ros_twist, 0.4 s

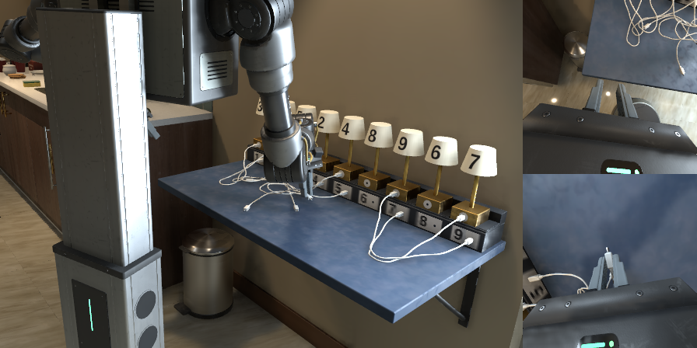R 498 -202 78, -8 -19 -98, -93 38 0, 12. L 410 333 199, 53 -22 -82, -39 -92 0, 25. Base. Camera -753 -725 604, 83 45 -33, 49 -87 3

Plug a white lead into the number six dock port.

right_twist: {linear: {x: 0.044, y: -0.061, z: 0.011}, angular: {x: -0.11, y: 0.02, z: 0.70}}
right_gripper: {position: 0.000}
left_twist: {linear: {x: 0.000, y: 0.000, z: 0.000}, angular: {x: 0.00, y: 0.00, z: 0.00}}
left_gripper: {position: 0.025}
cmd_vel: {linear: {x: 0.000, y: 0.000}, angular: {z: 0.000}}
